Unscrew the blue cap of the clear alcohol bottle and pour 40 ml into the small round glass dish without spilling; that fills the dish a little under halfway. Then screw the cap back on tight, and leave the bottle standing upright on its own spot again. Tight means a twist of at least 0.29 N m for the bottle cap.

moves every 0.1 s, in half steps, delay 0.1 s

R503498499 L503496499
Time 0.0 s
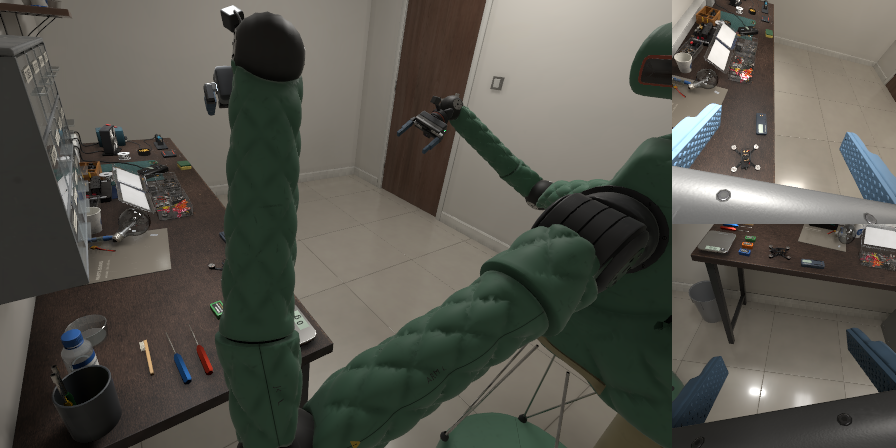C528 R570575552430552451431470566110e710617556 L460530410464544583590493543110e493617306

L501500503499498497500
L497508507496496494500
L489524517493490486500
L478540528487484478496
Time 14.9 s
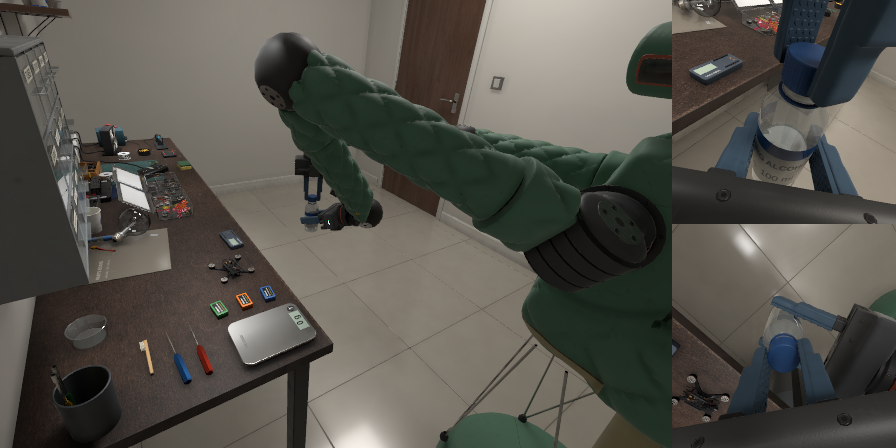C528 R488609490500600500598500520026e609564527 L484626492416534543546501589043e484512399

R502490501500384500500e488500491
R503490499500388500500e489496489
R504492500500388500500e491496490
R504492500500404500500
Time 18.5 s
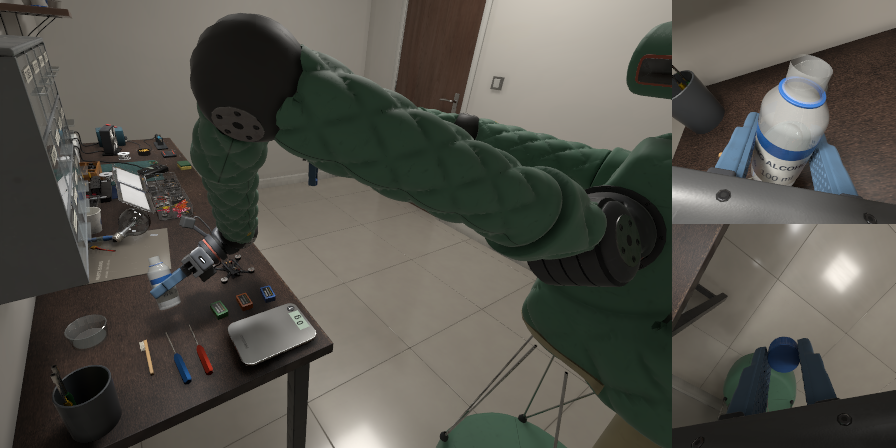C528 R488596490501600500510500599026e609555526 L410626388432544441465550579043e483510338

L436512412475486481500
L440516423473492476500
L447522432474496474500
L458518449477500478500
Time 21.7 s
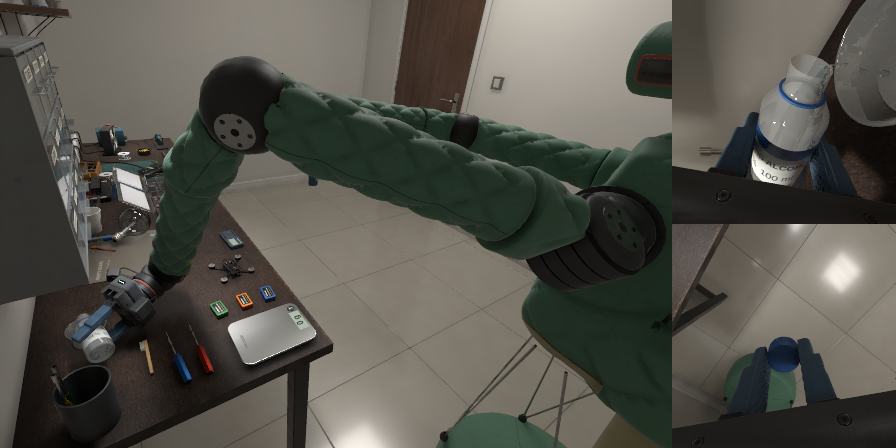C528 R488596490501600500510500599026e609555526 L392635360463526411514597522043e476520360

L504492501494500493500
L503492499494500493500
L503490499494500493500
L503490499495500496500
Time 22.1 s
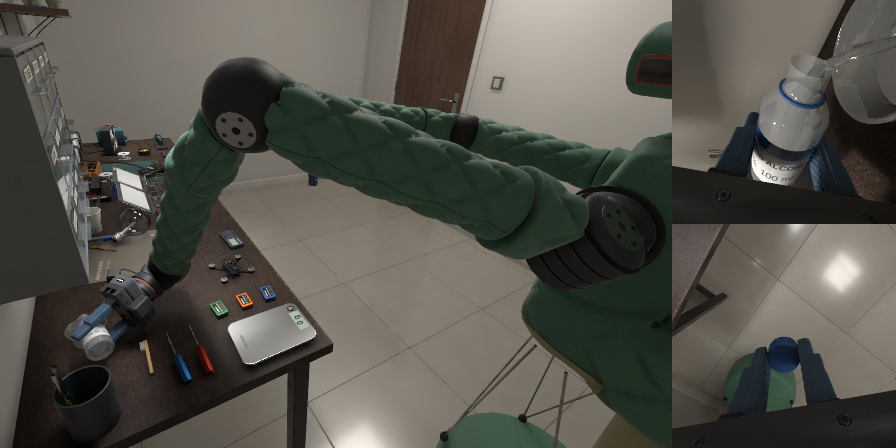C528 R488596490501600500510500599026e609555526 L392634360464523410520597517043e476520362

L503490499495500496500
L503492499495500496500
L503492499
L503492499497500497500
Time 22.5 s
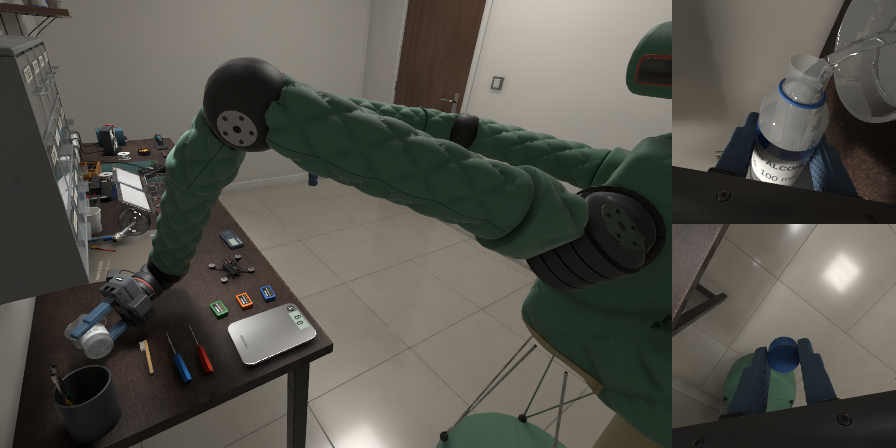C528 R488596490501600500510500599026e609555526 L392633360465521409523596514043e476520364

L503492499
L502492501497500497500
hold
hold
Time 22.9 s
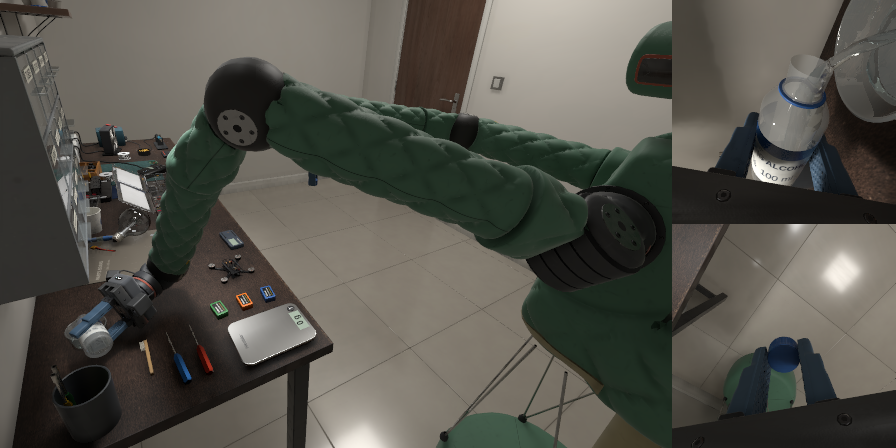C528 R488596490501600500510500599026e609555526 L392633360465521409525596512043e476520364

hold
hold
hold
hold
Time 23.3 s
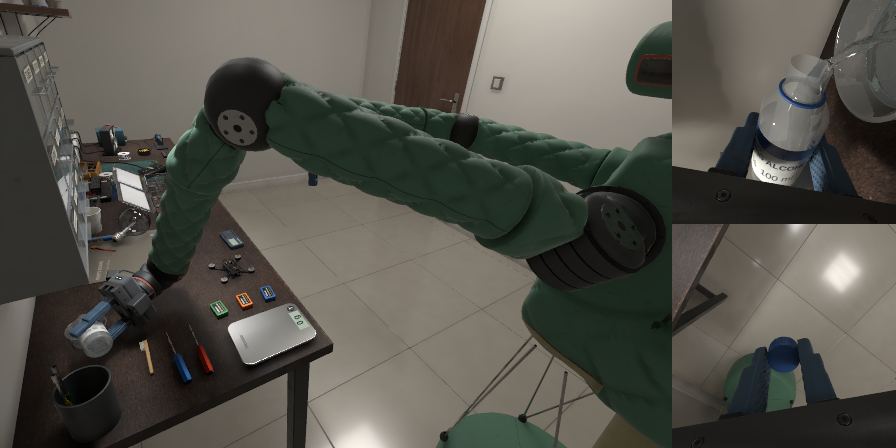C528 R488596490501600500510500599026e609555526 L392633360465521409525596512043e476520364

hold
hold
hold
hold
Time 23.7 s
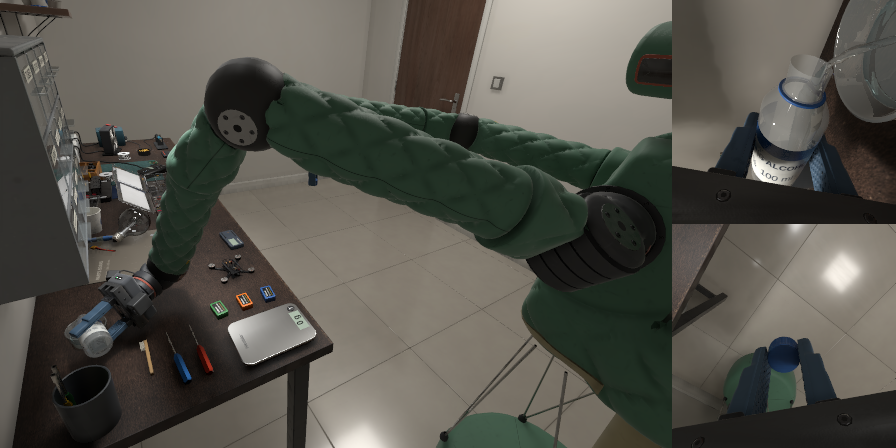C528 R488596490501600500510500599026e609555526 L392633360465521409525596512043e476520364

hold
L504496500501500503500
L504500500507500509500
L505506498515500517500
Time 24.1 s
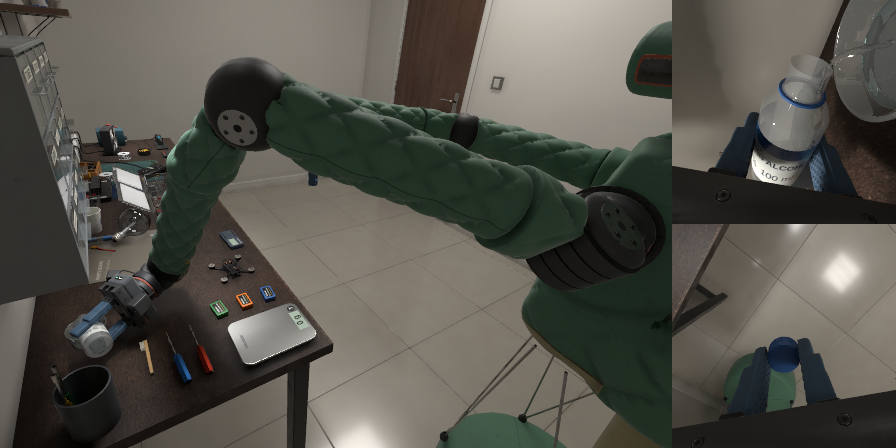C528 R488596490501600500510500599026e609555526 L392633360465521409524596513043e476520364

L503508497523500524500
L503506497526500527500
L502502501526500527500
L501496503526500527500
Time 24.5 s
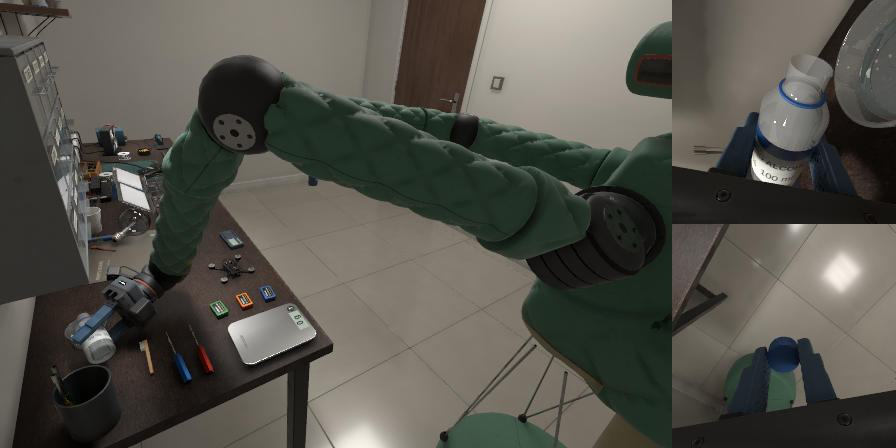C528 R488596490501600500510500599026e609555526 L392636360460529413506595530043e477519356

L499494504526500527500
L496490505526500527500
L493488506526500527500
L493488508524500527500
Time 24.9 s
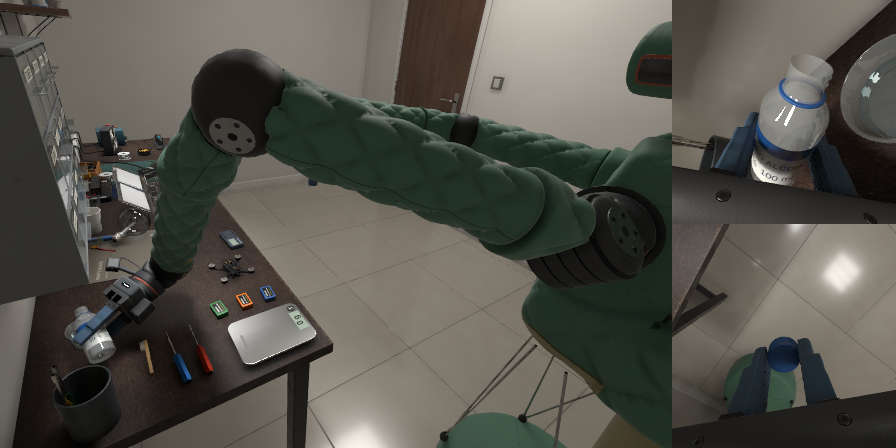C528 R488596490501600500510500599026e609555526 L390635361454537419488588547043e478518348

L494490509521500523500
L495492507515500517500
L499494502507500509500
hold
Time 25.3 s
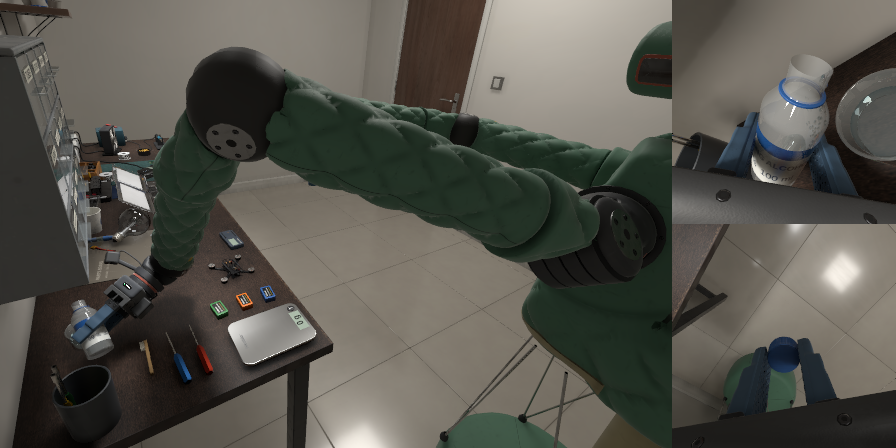C528 R488596490501600500510500599026e609555526 L389634363449539423477580556043e479518344

hold
hold
hold
hold
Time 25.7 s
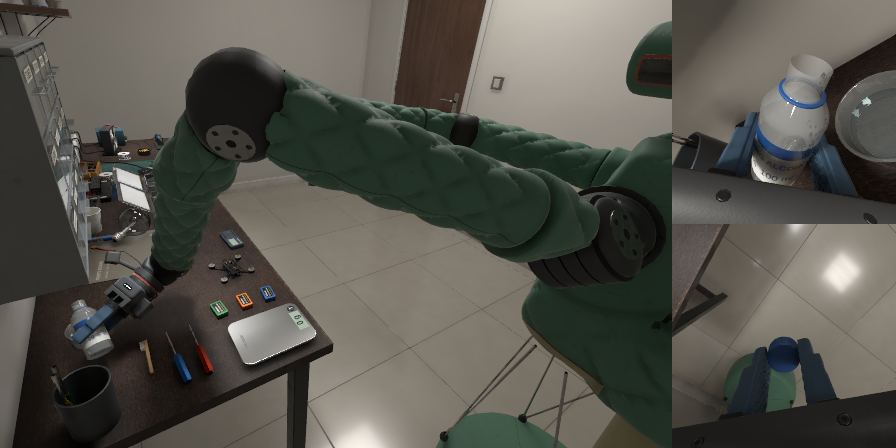C528 R488596490501600500510500599026e609555526 L389634363449539423477580556043e479518344

L507492505503500503500
L513488511506500507500
L522482521511500511500
L532476532515500517500
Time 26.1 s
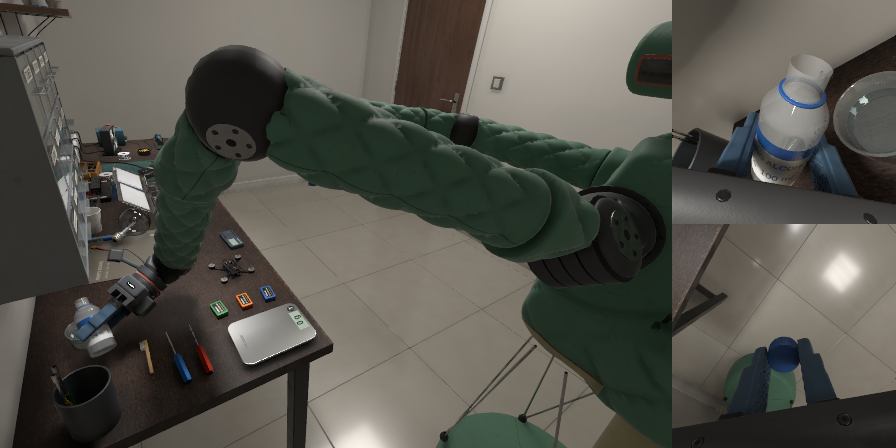C528 R488596490501600500510500599026e609555526 L390633364448540424475577558043e479517343

L544470546519500523500
L552468557524502527500
L558470570526506526500
L565474580526508521500
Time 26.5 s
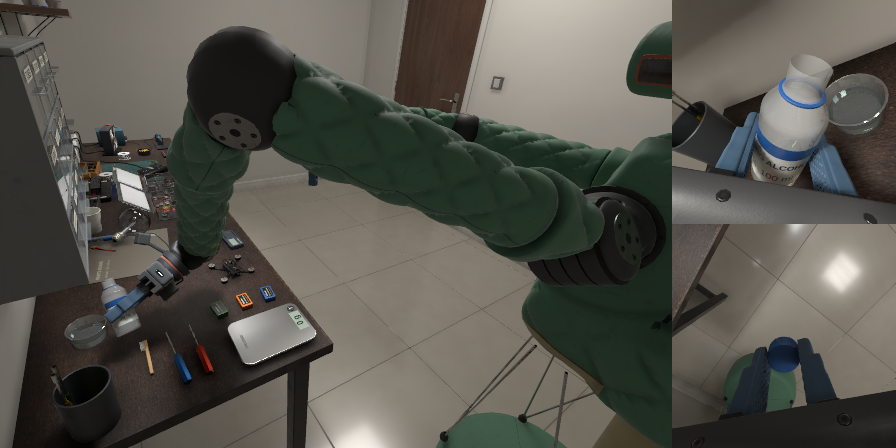C528 R488596490501600500510500599026e609555526 L399628375440541431464563569043e481513340

L570480590524514516500e500496517
L571488593519520512500e498496527
L568494594516522509500e494502532
L570498595516524504500e491506533
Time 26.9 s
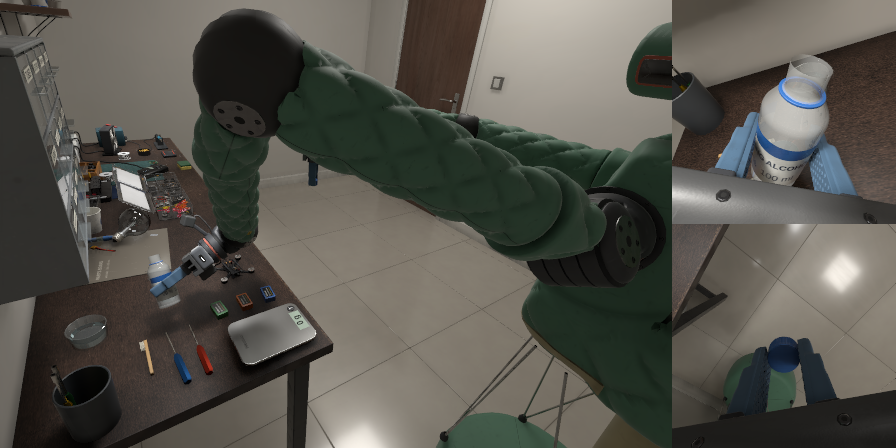C528 R488596490501600500510500599026e609556526 L413626393429544445466547582043e483509340

L570498595516526504500e491506539
L571498597516526504500
L571500597514526503500
L569500596514526503500
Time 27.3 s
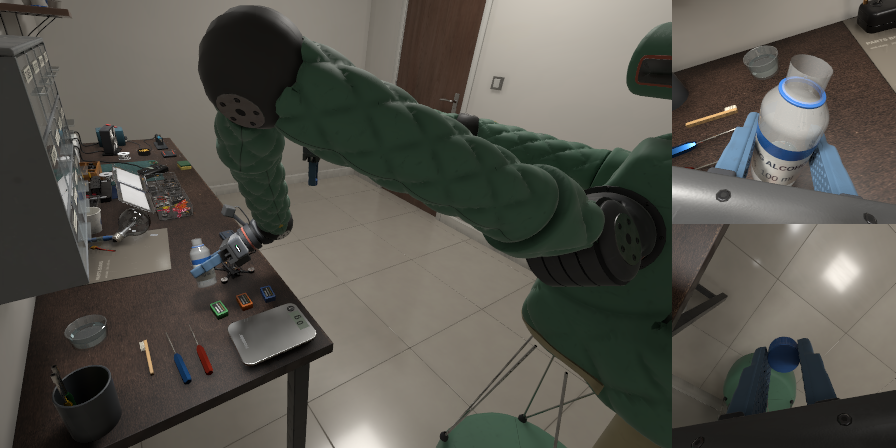C528 R488596490501600500510500599026e609556526 L427626413419546463480537591043e483508345

L572500595514526503500e490508558
L572498595516526504500e492506564
L571498597515526506500e492506568
L570498595513526505500e492512568
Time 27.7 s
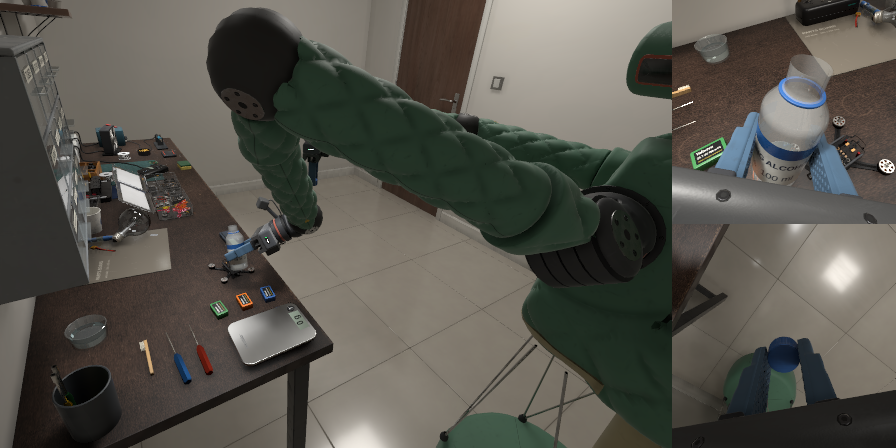C528 R488596490501600500510500599026e609555526 L441626433413547484496527596043e482508354

L571498597514526503500e495510573
L571498597516526504500e496510576
L573498598516526504500e497512578
L572496595514526503500e499514577
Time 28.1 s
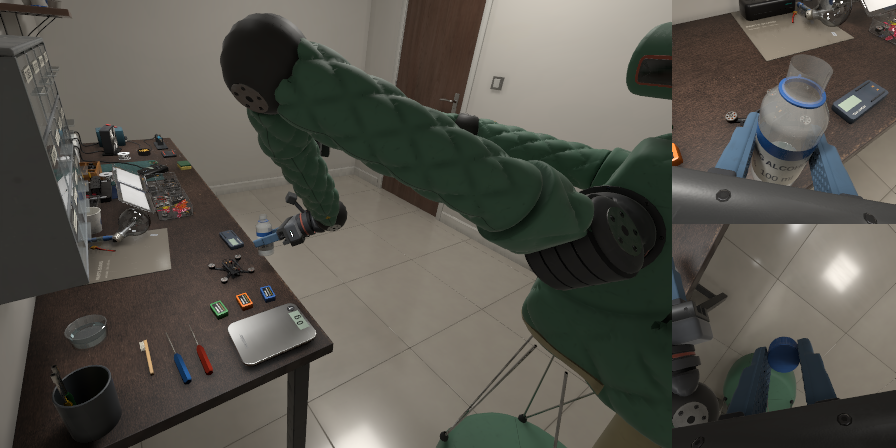C528 R488596490501600500510500599026e609555526 L455627454410544504513517598043e481508367

L574496596514526503500e502514581
R503498499 L575496599515528506500e504516583
R503504499 L574496596515526506500e505520584
R503510499 L570496590514524503500e508520578
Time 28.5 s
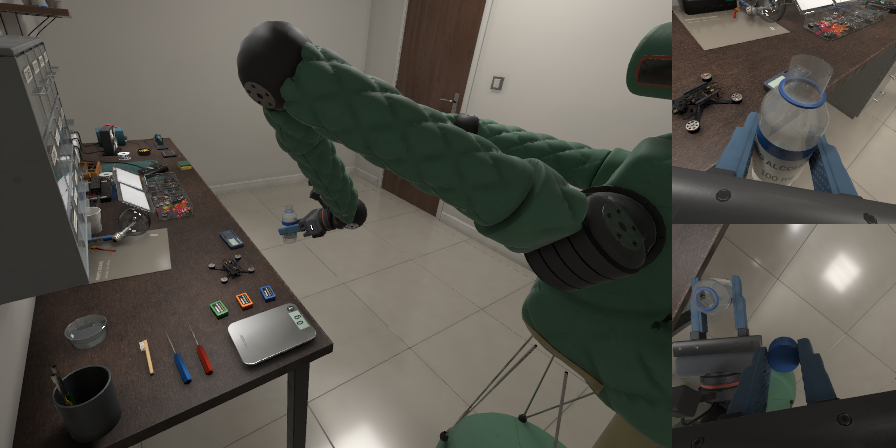C528 R488596490501600500510500599026e609556526 L470626474412540525530508595043e482509382

R503522499 L561496578512522503500e508518568
R504530500 L551496566509518504500
R503528497 L537496547507514503500e499526536
R503518499 L523496529506508502500e491532516
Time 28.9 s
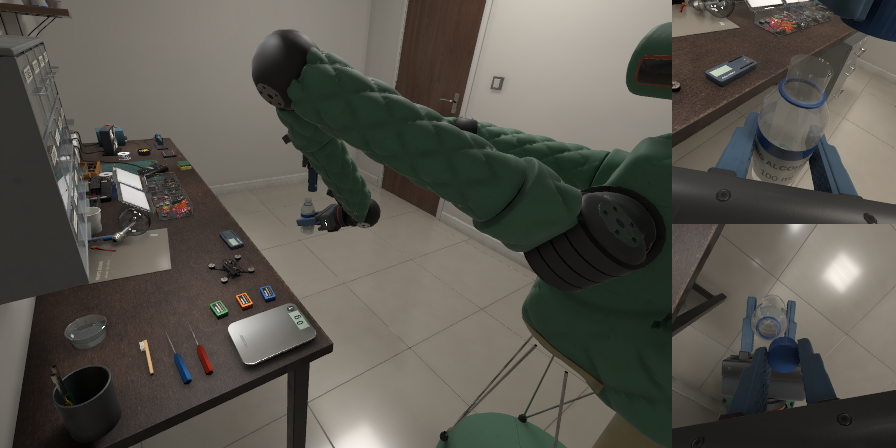C528 R488602490501600500510500599026e609558526 L482626489415536540543502590043e484511396

R503508497 L510496513e488526502
L505496504502502501500e494516504
hold
hold
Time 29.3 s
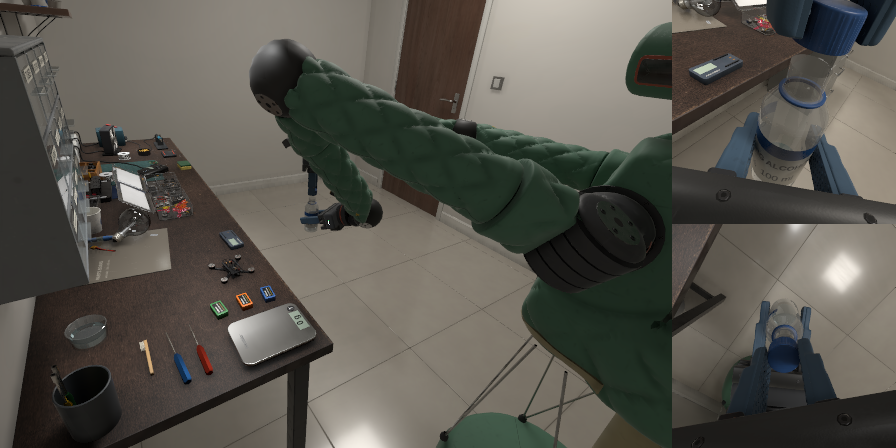C528 R488604489501600500510500599026e609560526 L483626492416534543546500589043e483515397

L503496499
hold
hold
R502496501 L501498498
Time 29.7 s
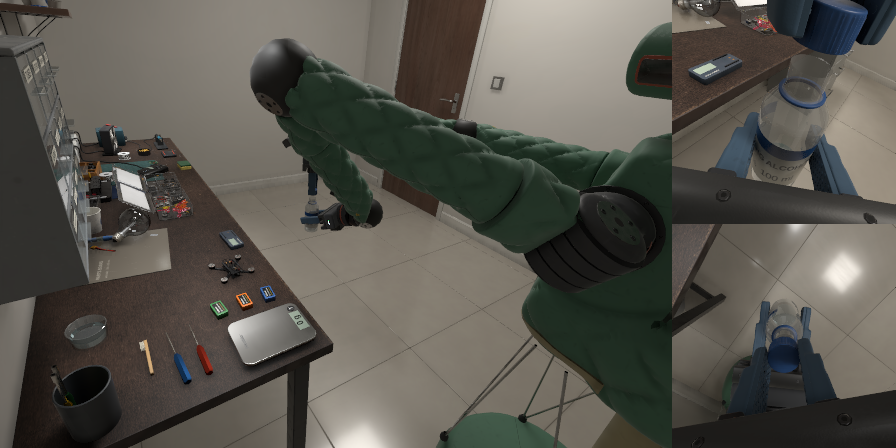C528 R488604490501600500510500599026e609560526 L484626492416534543546500589043e483514397

hold
hold
hold
R505504498
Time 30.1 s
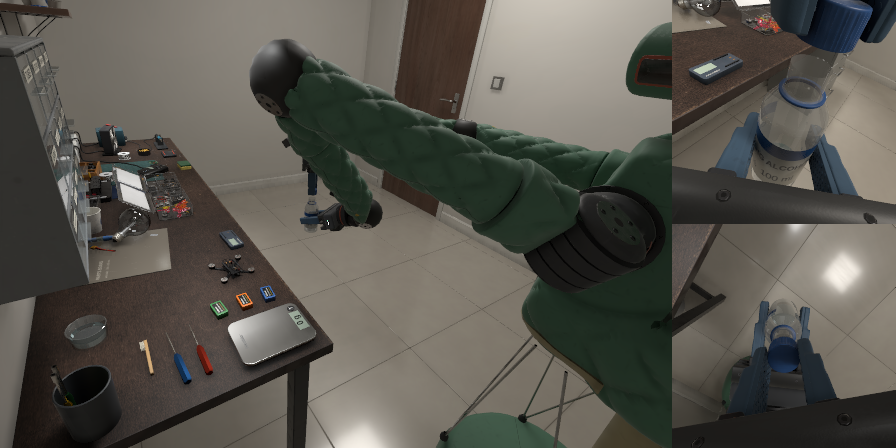C528 R488604490501600500510500599026e609560526 L483627492416534543546500589043e483515397

R503512497
R503518497
R503520499
R503518499
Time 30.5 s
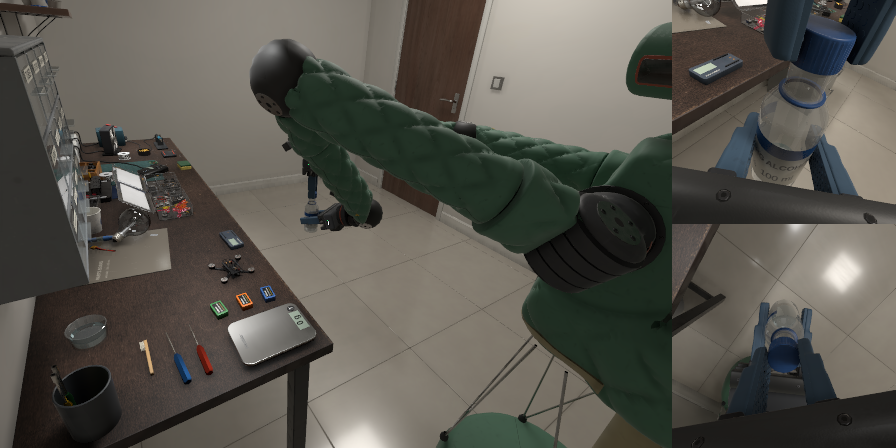C528 R488607489501600500510500599026e609561526 L483627492416534543546500589043e483515397

R503514499
hold
hold
hold
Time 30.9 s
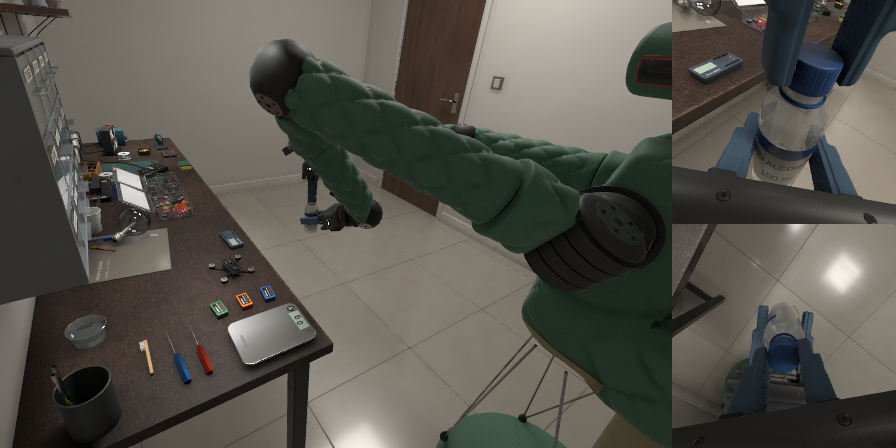C528 R488610489500600500510500599026e609563526 L483627492416534543546500589043e483515397

R504498500500524500500
R504498500500550500500
R504500500500582500500
R503500499500602500500e488510491
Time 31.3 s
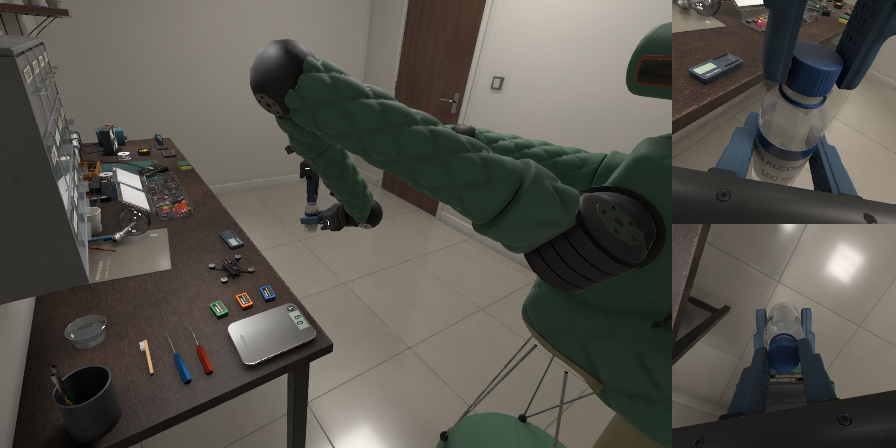C528 R488610489500600500533500594026e609564527 L483627492416534543546500589043e483515397

R503500499500614500500
R503498499500616500500
R505498498500616500500e488510491
R504498500501616498500
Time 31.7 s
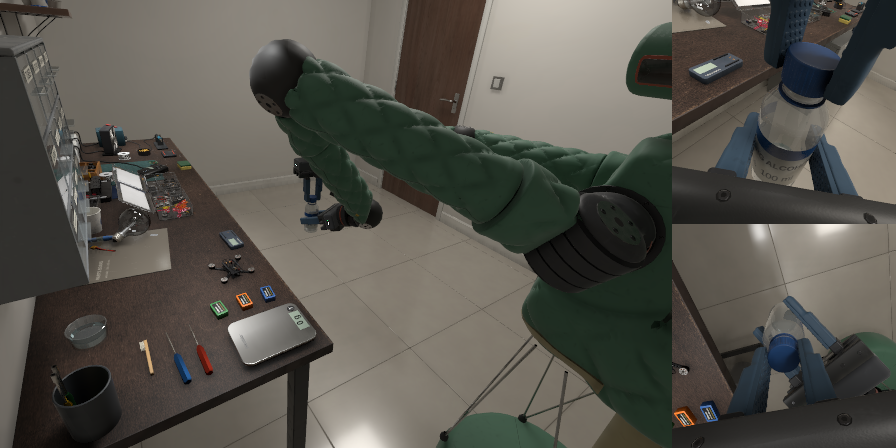C528 R488610489500600500591500542026e609565527 L483627492416534543546500589043e483515397

R504498500501618498500
R503500499500618500500e487510489
R503500499500616500500
R504500500500618500500
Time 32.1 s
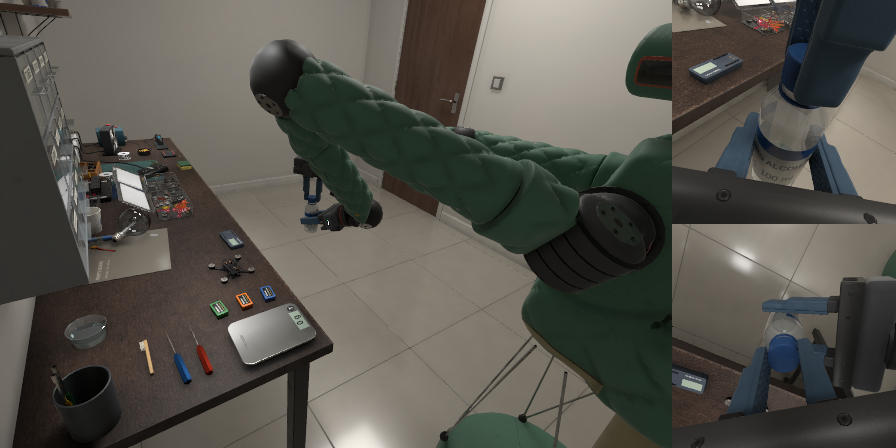C528 R488610489500600500592500460026e609566526 L483627492416534543546500589043e483515397

R505500498501616498500e489514489
R504500500499618497500 Le498506506
R503498499498614499500
R504496500500616500500
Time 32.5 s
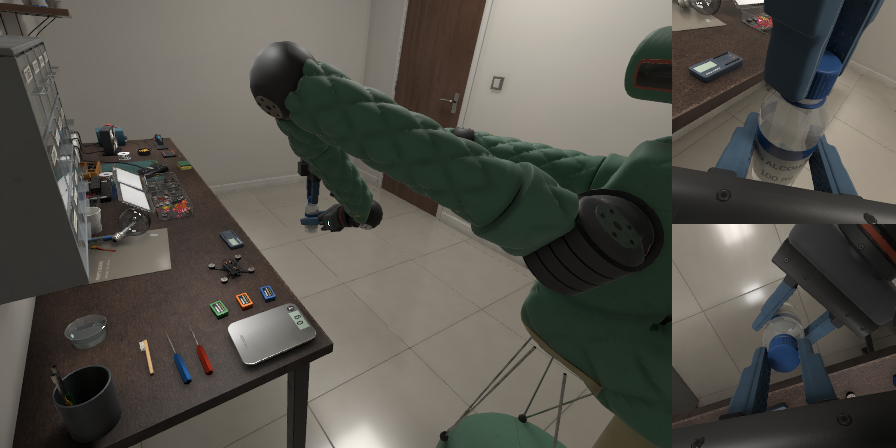C528 R488610489500600500533500406026e609566526 L483627492417535543546500589043e483515396

R505502498501618498500
R503500499500616500500
R503498499498618499500e491514490 L500494500
R505500498498618499500
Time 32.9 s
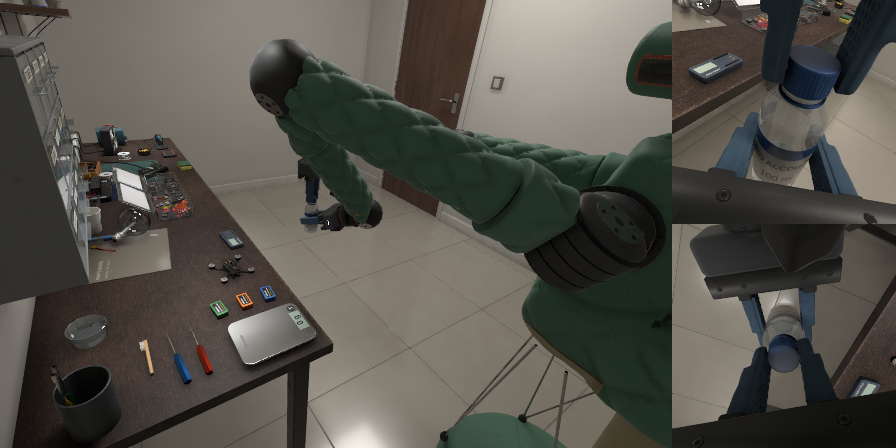C528 R488610489500600500453500412026e609568526 L483627492416534543546500589043e483515397

R505498498500616500500
R505498498500616500500
R505500498498598499500e491512490
R504500500498578499500
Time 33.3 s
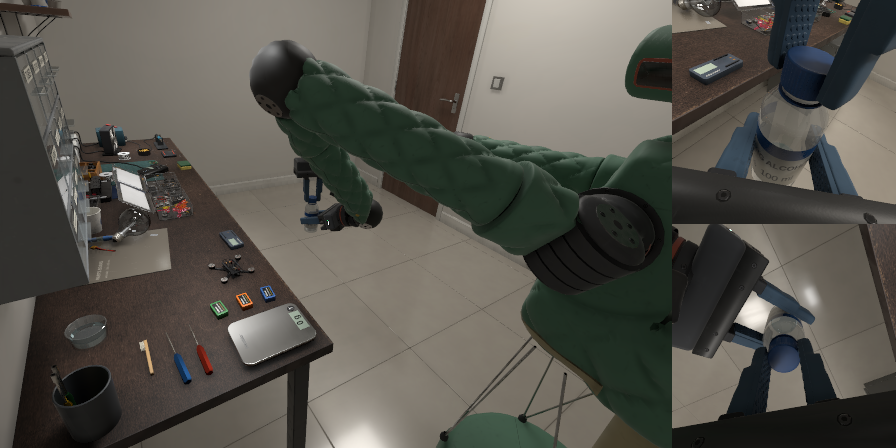C528 R488610489500600500403500474026e609570526 L483627492416534543546500589043e483515396

R504498500500558500500
R503500497500546500500
R503498497498528499500
hold
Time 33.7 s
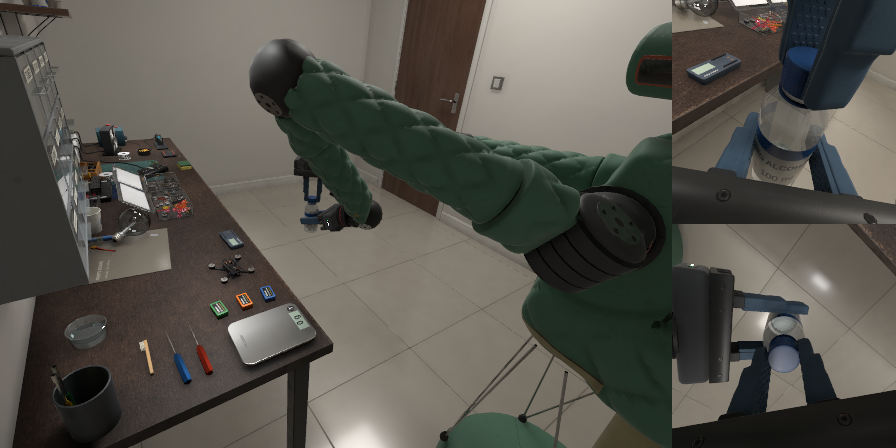C528 R488610489500600500401500511026e609570526 L483627492417534544547500588043e483515396

hold
R504496500500500500500
hold
hold
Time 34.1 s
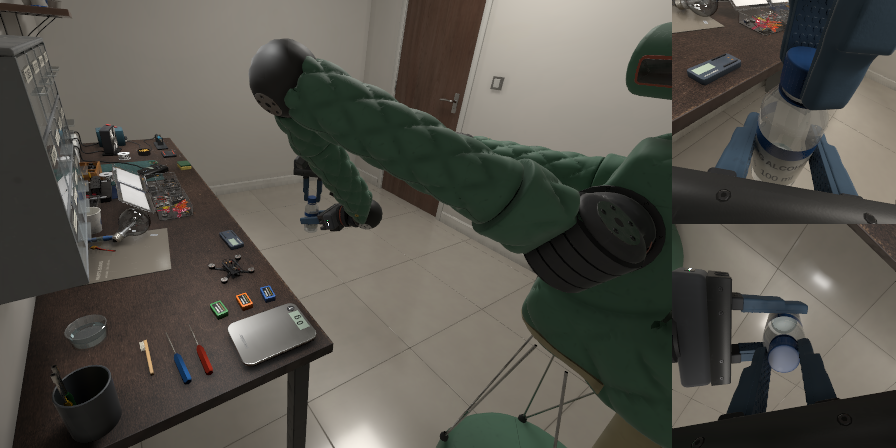C528 R488610489500600500401500512026e609571526 L483627492417534544547500588043e483514396

hold
R503498499500502500520
hold
hold
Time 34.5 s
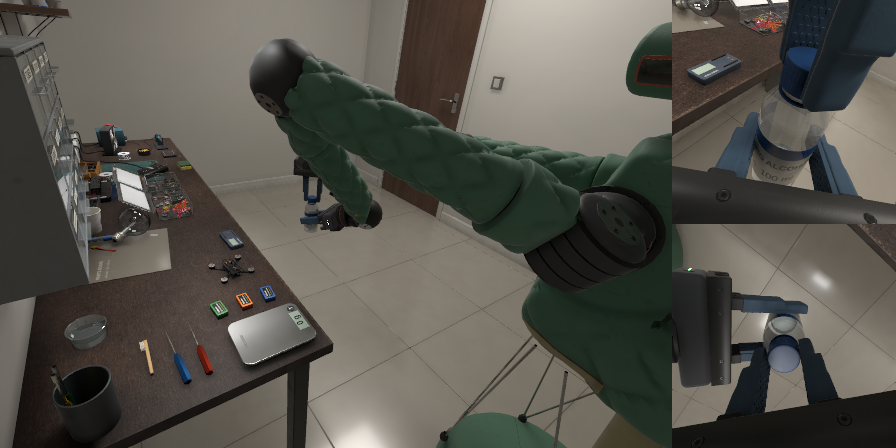C528 R488610489500600500401500512039e609570526 L483627492417534544546500589043e483514396

hold
hold
R504488500
R505476498500502500503
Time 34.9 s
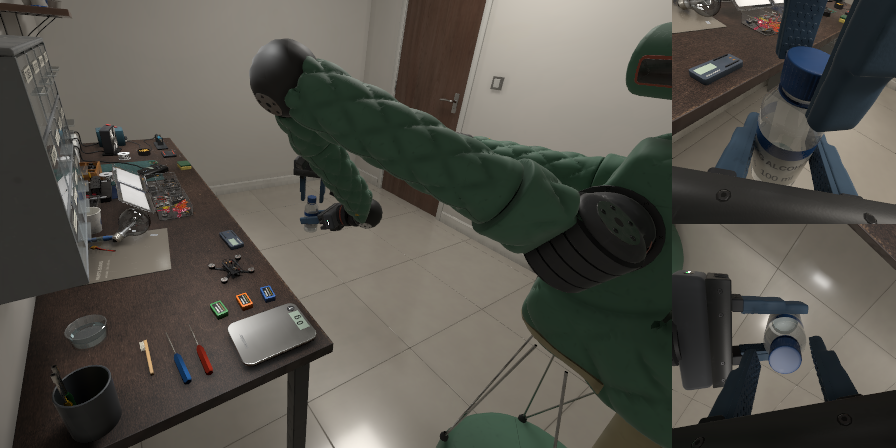C528 R488610489500600500401500513046e608571526 L483627492416534543546500589043e483514397

R505452498
R507430498500500504504
R514426497504500517500 L497496490500498500500
R526442493509500527500e537486536 L490496481500494500500
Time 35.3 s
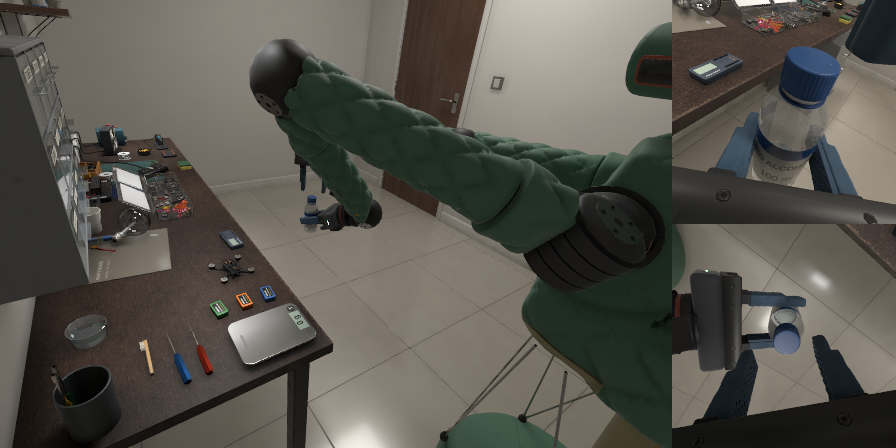C528 R489600489498600501401498514052e609567526 L483627492416534543546500589043e483514397

R532460491510500534500e549498545 L477496465500486500500
R533470492509500536500e552506547 L464496449499478502500
R532480491508500535500 L449498428499472502500
R532482491509500536504 L436498412500466500500
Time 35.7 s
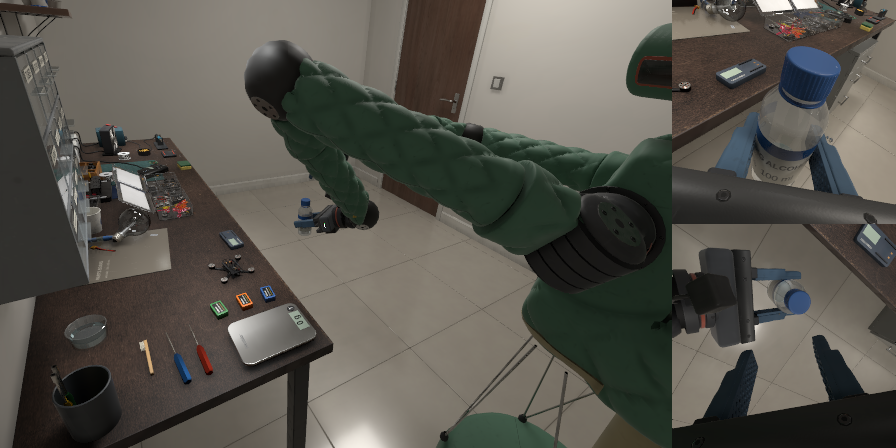C528 R495593488474596507405473513052e619564536 L477627484412534533535501594043e481515392

R530484490508500533500 L431498402500462500500e482518448
R528484490508500529500 L430498399500460500500e484518448
R523486492506500522500 L432498400499460502500e486520449
R517492496503500514500 L432498400499460502500e487522447
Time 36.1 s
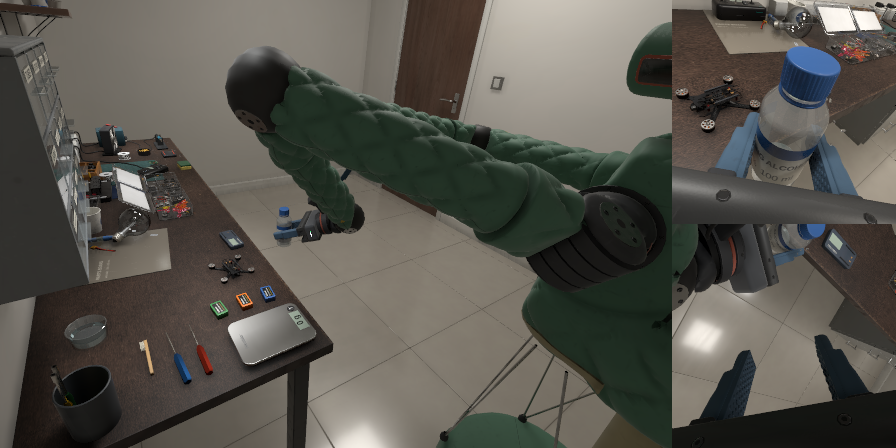C528 R500590486454588513413452511056e629567544 L463627464407535510510500599043e478518379

R509496499502500507500 L429498397499458502500e498498467
R504496500 L433496398500460500500e503488475
L436494401500460500500e499500465
L435496399500460500500
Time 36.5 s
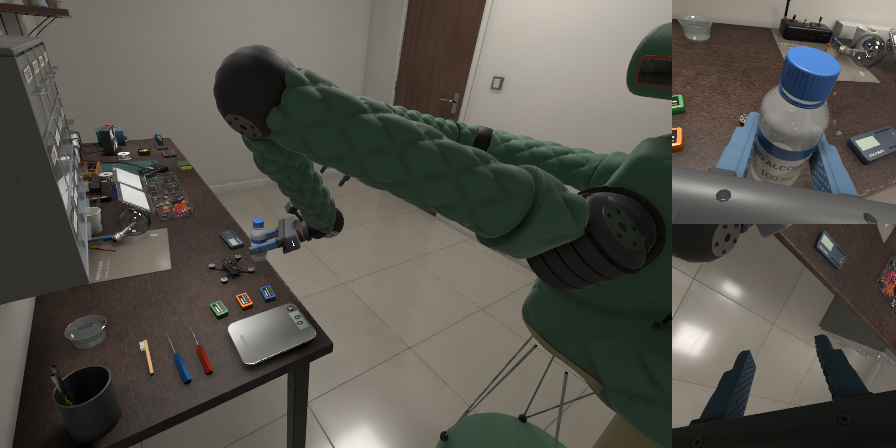C528 R501590486449585514415448510056e632568545 L447627441408534480478500598043e477517365

L435498399499460502500
L435498399499460502500
L436496401499460502500
L437496399500460500500
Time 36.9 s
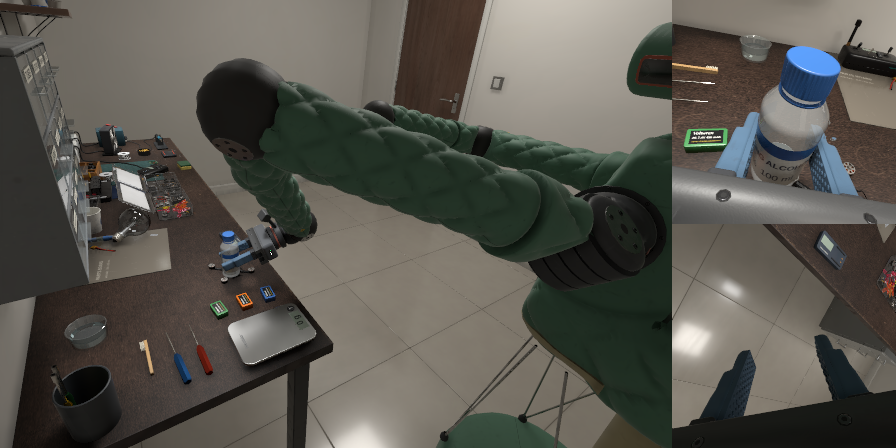C528 R501590486450585514415448510056e632568545 L435628423416534458455500589043e476521355

L438494402500460500500
L438494402499460502500
L440496403499462502500e498516484
L440496403499462502500e500498504
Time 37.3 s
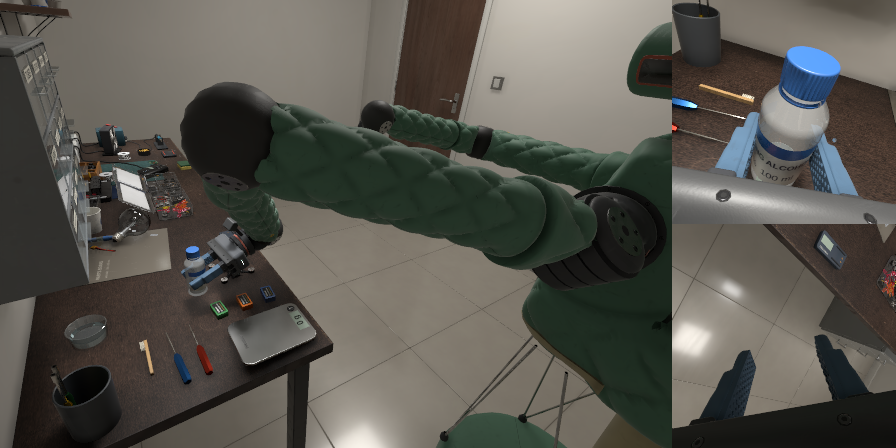C528 R501590486450585514415448510056e633568546 L420628400433534434430500571043e476527341

L438496402500460500500e499504504
L440496403500460500500
L442498402500464500500
L446498403499470502500
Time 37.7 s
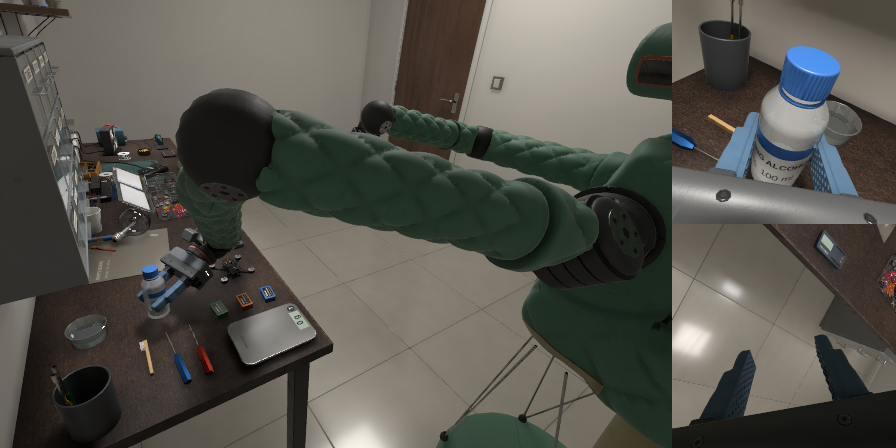C528 R501590486450585514415448510056e633568546 L408629382452534419414501552043e477527338

L449502402499478502500
L454506404499484502500
L460510405
L465512409
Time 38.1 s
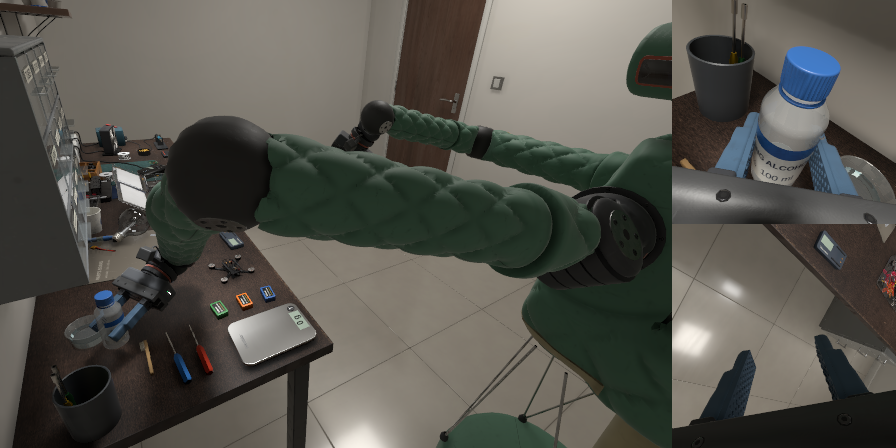C528 R501590486450585514415448510056e633568546 L397631362464534413407500538043e477532330

L476520430500500500500
L485528455
L493530480
L499524491
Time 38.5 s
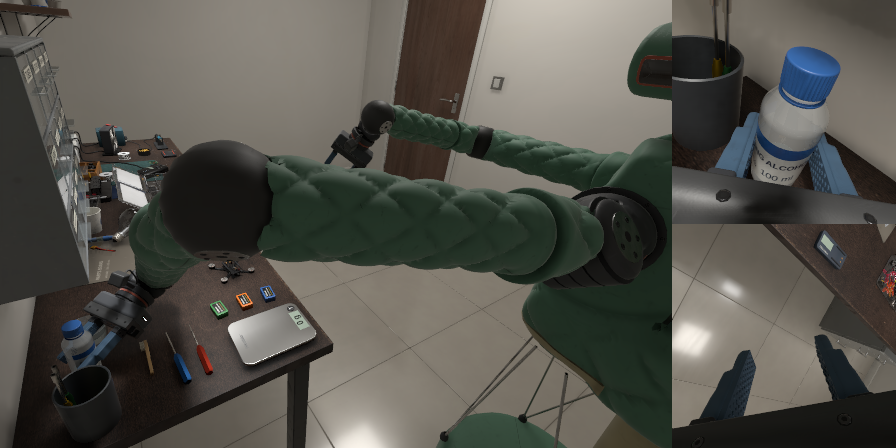C528 R501589486450585514415448510056e633568546 L392636350465534413407500537043e478537323

L503510497
hold
hold
L503494499
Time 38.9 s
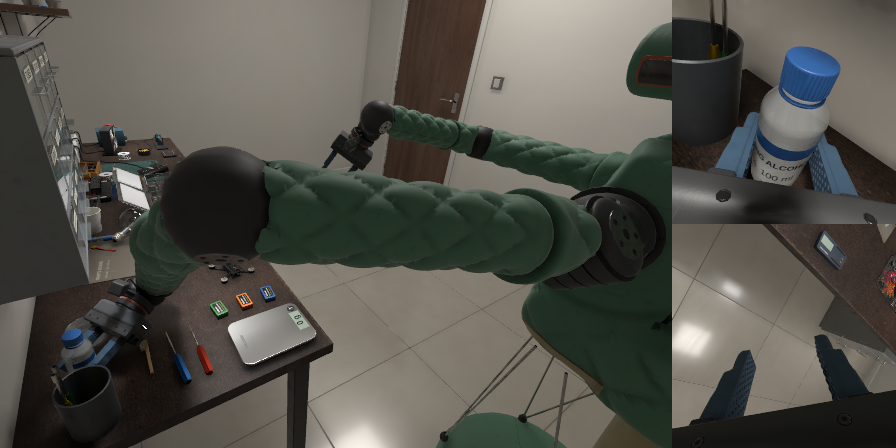C528 R501590486450585514415448510056e633568546 L392640349465534413407500537043e478539324

hold
hold
L503494497
R502498501
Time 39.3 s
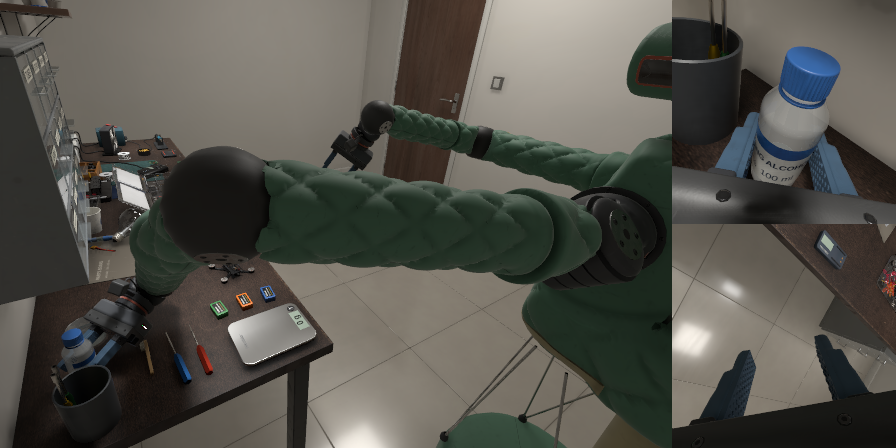C528 R501590486450585514415448510056e633568546 L392640350465534413407500538043e477539324

hold
hold
hold
L503494497500500500517
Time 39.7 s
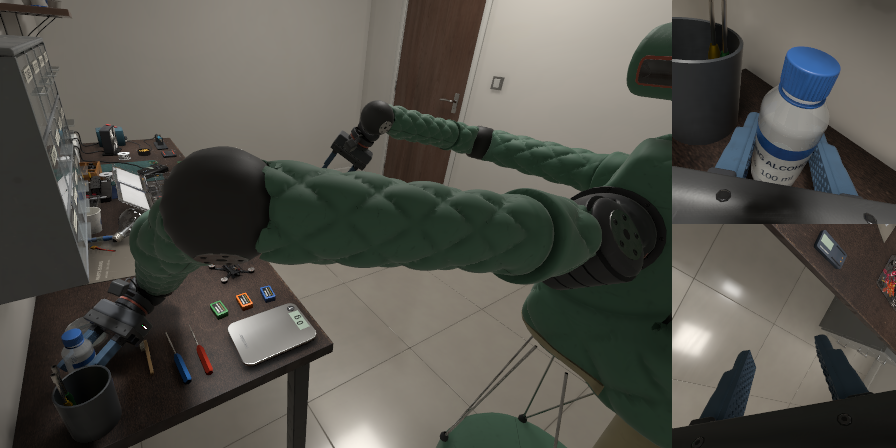C528 R501590486450585514415448510056e633568546 L392640350465534413407500538043e477539324

hold
hold
L503494499
L504492501
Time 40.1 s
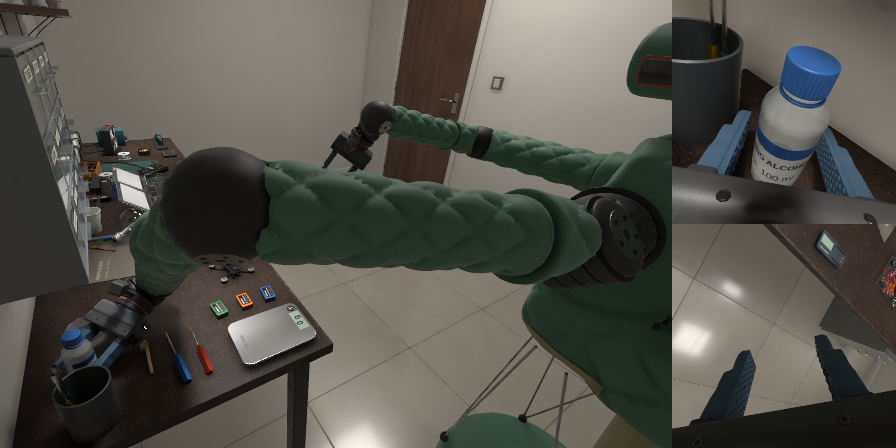C528 R501590486450585514415448510056e633568546 L392640349465534413407500538060e478539324

L507490509
L513484520
L519478538
L527470552
